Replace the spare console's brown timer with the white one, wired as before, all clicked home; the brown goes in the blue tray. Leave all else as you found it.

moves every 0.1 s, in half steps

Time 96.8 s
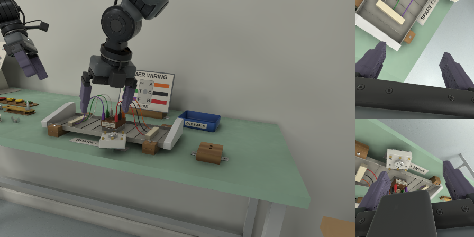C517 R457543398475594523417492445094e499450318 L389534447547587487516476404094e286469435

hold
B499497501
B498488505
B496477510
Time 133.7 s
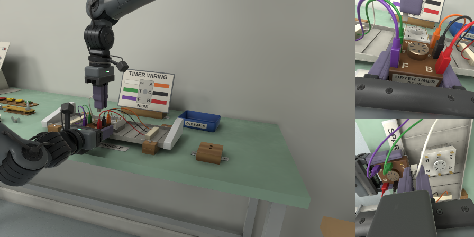C517 R441555444500600500526500597011e502456414 L444569435526507596597500474062e377511355

R518510572
R518510568
R516512554
R511514539
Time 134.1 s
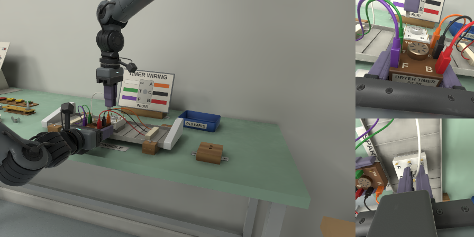C517 R445557458499600500526500597011e495456414 L444569435526507596597500474062e377511355

R505516520
R501516506
R500510500
hold
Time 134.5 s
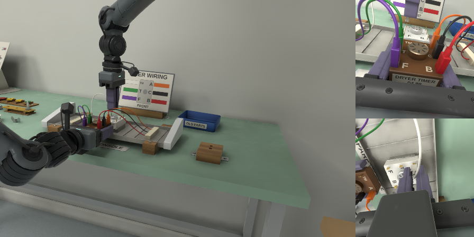C517 R446560461499600500526500597011e492457414 L443569435526507596597500474062e377511355

hold
R500502500
R500504500
R500508500
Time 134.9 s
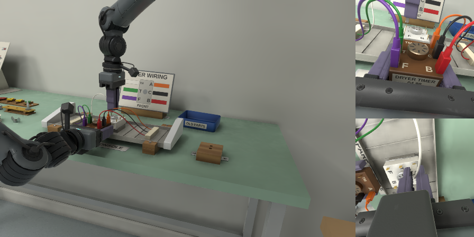C517 R446561461499600500526500597011e491457414 L444569435526507596597500474062e377511355

R500510500
R500510498
R500512500
R500514500
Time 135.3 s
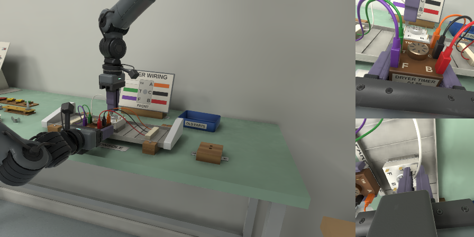C517 R446562461499600500526500597011e490458413 L444569435526507596597500474062e377511355

R500516498500500498500
R500518498
R501520496
R501518496
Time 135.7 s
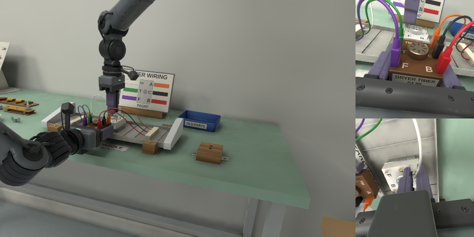C517 R446563461500600500526500597011e489459413 L444569435526507596597500474062e377511355

hold
R501516496500500500500
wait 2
R500508498
R500502500500500500510
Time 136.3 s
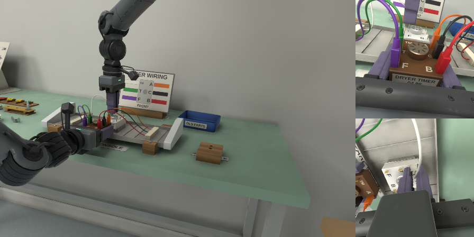C517 R446563461500600500526500597011e489459413 L444569435526507596597500474062e377511355

R500500500500500500505
hold
hold
hold
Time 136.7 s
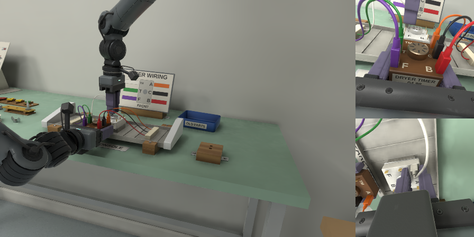C517 R446563461500600500526500597018e489459413 L443569435526507596597500474062e377511355

hold
R502498500
R508492497
R516484496
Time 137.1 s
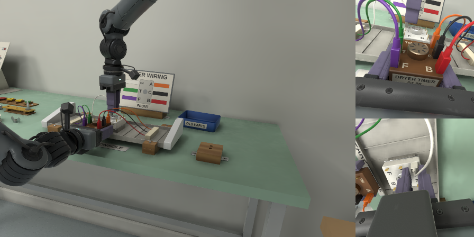C517 R447562460500600500526500597016e491459413 L443569435526507596597500474062e377511355

R520478495
R519476491
R503480465
R487486437502500500500
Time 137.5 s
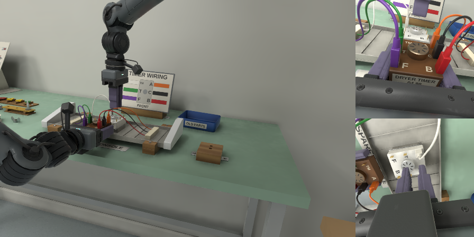C517 R449557455500600500526500597016e500457414 L444569435526507596597500474062e377511355

R479490424
R479490422
R479488424502500500500
R482490430
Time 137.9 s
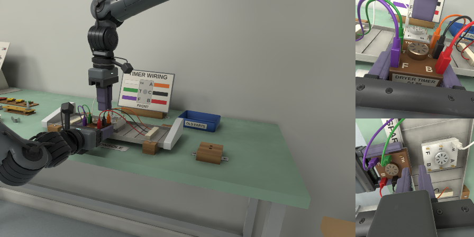C517 R444555438500600502526498597016e508458413 L444569435526507596597500474062e377511355

R498498456
R514506482
R521512493
R520516495
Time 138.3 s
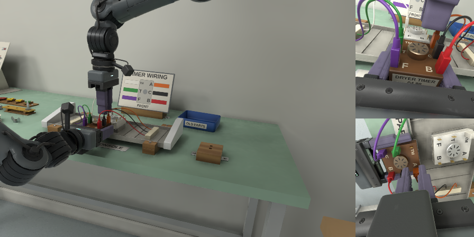C517 R447556433500600502526498597016e512460412 L444569435526507596597500474062e377511355

R510518497
R504518499
R500516502
R500514502
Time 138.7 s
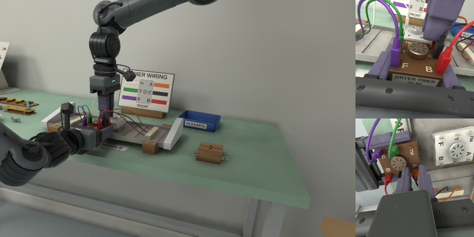C517 R448560433500600502526498597016e512462411 L443569435526507596597500474062e377511355

hold
hold
R500502500
hold
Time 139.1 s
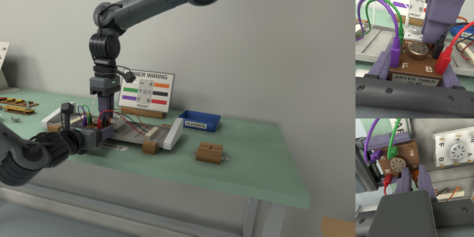C517 R448561433500600502526498597016e512462411 L444569435526507596597500474062e377511355

hold
hold
R500500500500500500484
hold
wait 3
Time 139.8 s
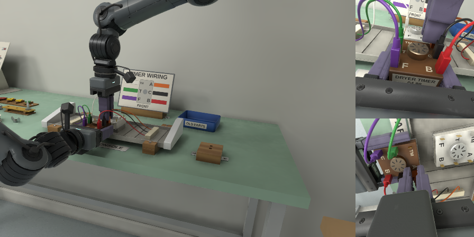C517 R448561433500600502526498597011e512462411 L443569435526507596597500474062e377511355

hold
R500494500
R500486500
R500476500
R498464500
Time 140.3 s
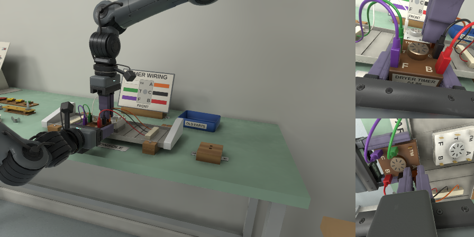C517 R448559433500600502526498597011e513462411 L444568435526505596597499474062e377511355

R502464512
R507474533
R514484559
R518502568498500498500
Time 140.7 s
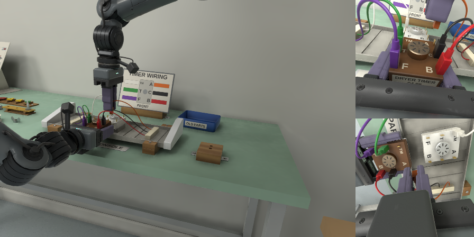C517 R450554440500600502526498597011e513458413 L444569435526507596597500474062e377511355

R520510570
R520510572
R517512562500500500500e471490506
R513514547
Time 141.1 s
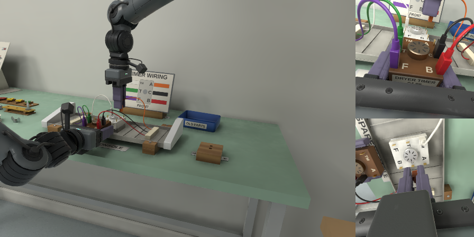C517 R454557455500600500526500597011e506457414 L444569435526507596597500474062e377511355

R508514529500500500500
R504518512
R500514502
hold
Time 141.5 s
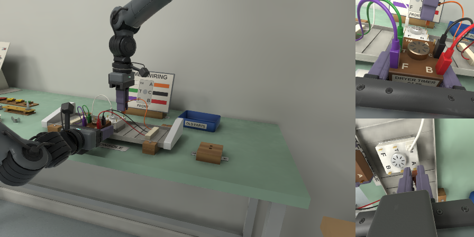C517 R455560458500600500526500597011e503458414 L444569435526507596597500474062e377511355

R500502500
hold
hold
hold
R500502498
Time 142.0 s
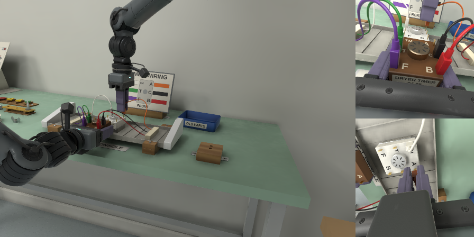C517 R455560458500600500526500597011e502458414 L444569435526507596597500474062e377511355

R500504498
R500506498
R500510500
R500512500
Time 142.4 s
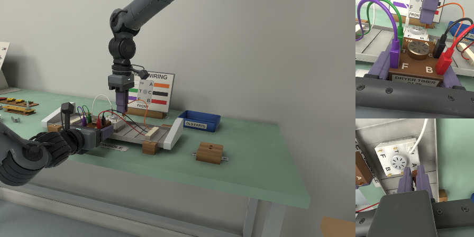C517 R455562458500600500526500597011e502459413 L444569435526507596597500474062e377511355

R500512500
R500514500
R500518498
R500520498
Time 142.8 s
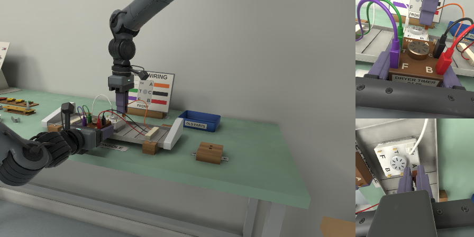C517 R455562458501600500526500597011e501459413 L444569435526507596597500474062e377511355

R500522498
R499524496
hold
hold
R500514498
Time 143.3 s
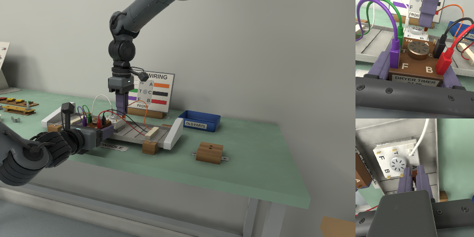C517 R455563458501600500526500597011e501460413 L444569435526507596597500474062e377511355

R500508498
R500502500500500502510
R500500500500500502505
hold
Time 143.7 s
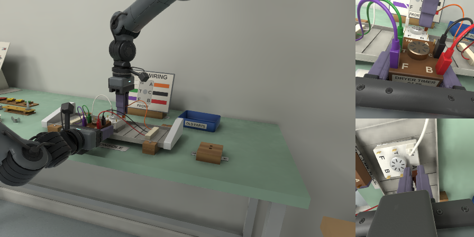C517 R455563458500600500526500597011e501460413 L444569435526507596597500474062e377511355

R500500500500500500500
hold
hold
R498498500
R492492503
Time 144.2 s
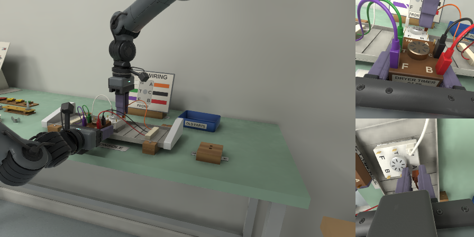C517 R455563458500600500526500597016e501460413 L444569435526507596597500474062e377511355

R485482506
R481476507
R478476501
R480482471502500500500
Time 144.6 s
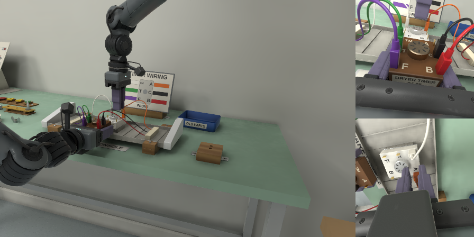C517 R451559459500600500526500597016e499458414 L444569435526507596597500474062e377511355

R480488440506500499500
R482492426506500497500
R480490426506500497500e526506496
R478490428506502499500e520502497
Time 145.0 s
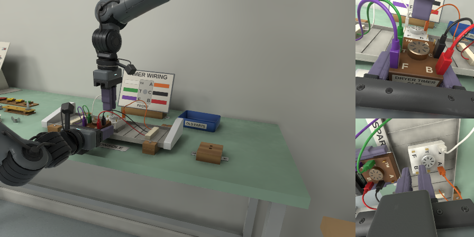C517 R446556444501600505526495597016e507459413 L444569435526507596597500474062e377511355

R480490428504502499500
R482490428504500499500e502502500 L500500500
R478492432506500499500e491490505
R481500462e481490507
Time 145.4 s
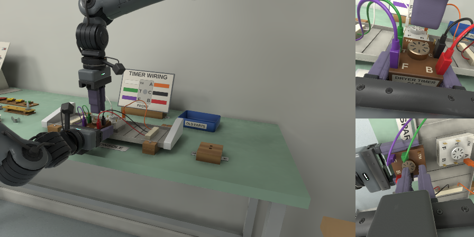C517 R442554428502600509527491596016e508458413 L443569435526507596597500474062e377511355

R481506493
R481512507
R481514507
R488518504
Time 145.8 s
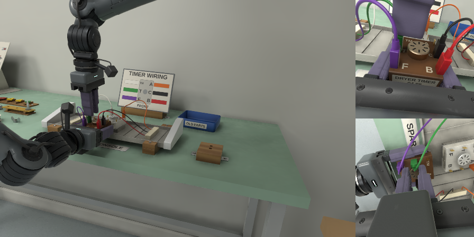C517 R437556428502600509527490596016e503459414 L443569435526507596597500474062e376512355

R496518503
R502516502
R502512502
R500508502
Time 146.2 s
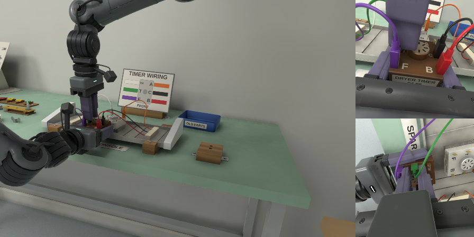C517 R437560429502600509527491596016e502461413 L443569435526507596597500474062e376512355

hold
hold
hold
R500500500500500498484
hold
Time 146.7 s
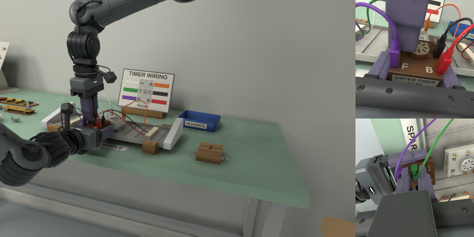C517 R437560429503600509526491596016e501461413 L443569435526507596597500474062e376512355

hold
hold
hold
hold
R500494500
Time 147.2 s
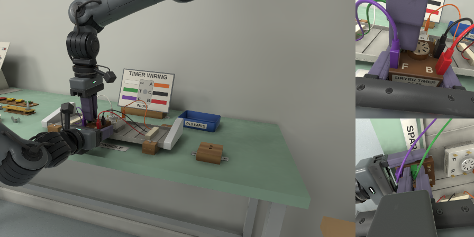C517 R437560429503600509526490596011e501461413 L443569435526507596597500474062e376512355

R500484498
R500474498
R498464498
R500464512498500502500
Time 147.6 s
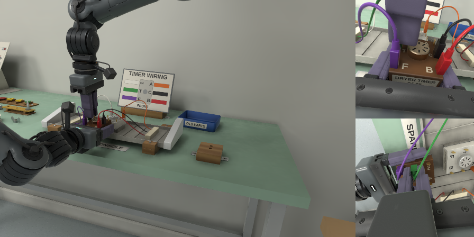C517 R437556428503600509526490596011e502459413 L444569434525507596597501475062e376512355

R509482535496498503500
R515500552494498501500
R517508566494500501500
R518510572494500503500
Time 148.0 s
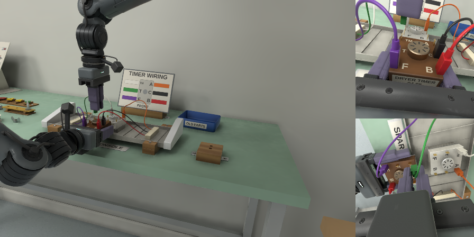C517 R440555439502600505526495596011e502457414 L443569435526507596597500474062e376512355

R520512574492500503500
R519512564494500501500
R513512549496500501500
R508514529
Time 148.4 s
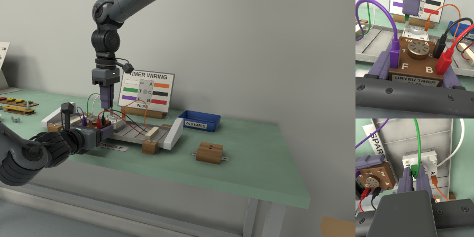C517 R443557452500600501526499597011e497456414 L443569435526507596597500474062e376512355

R504518512
R503516504500500500500
hold
hold
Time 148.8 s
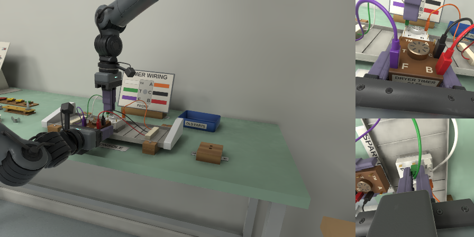C517 R444560455500600500526500597011e495458414 L443569435526507596597500474062e376512355

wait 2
R498502498
R498504498
R498508498
R500510500
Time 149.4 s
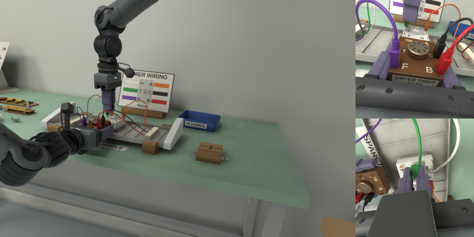C517 R444561454500600500526500597011e495458414 L443569435526507596597500474062e376512355

R500510500
R500512498e492500499
R500514498
R500518498
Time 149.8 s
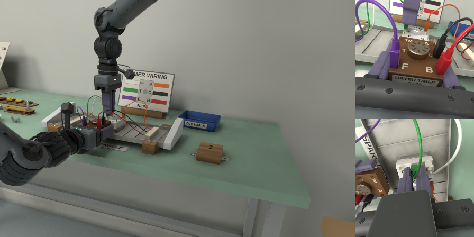C517 R444562454500600500526500597011e494458413 L444569435526507596597500474062e377511355

R500520498
R499520496
R499518496
hold
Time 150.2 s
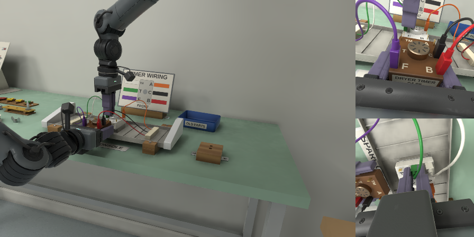C517 R444563454500600500526500597011e493459413 L444569435526507596597500474062e377511355

hold
R500508498
R500502498500500500510
R500500500500500500505
hold
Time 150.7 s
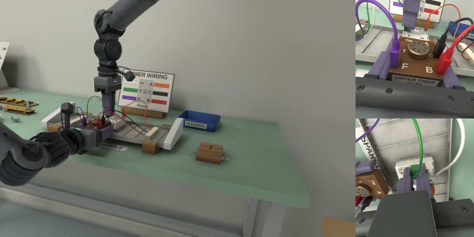C517 R444563454500600500526500597011e493459413 L443569435526507596597500474062e377511355

hold
hold
hold
R502498500
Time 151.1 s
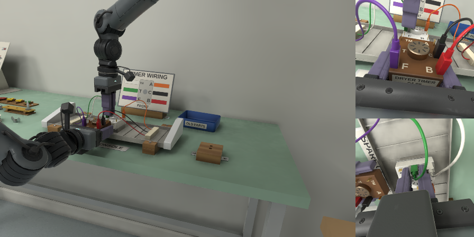C517 R444563454500600500526500597016e493459413 L443569435526507596597500474062e377511355

R508492497
R518482496
R522478495
R517478490
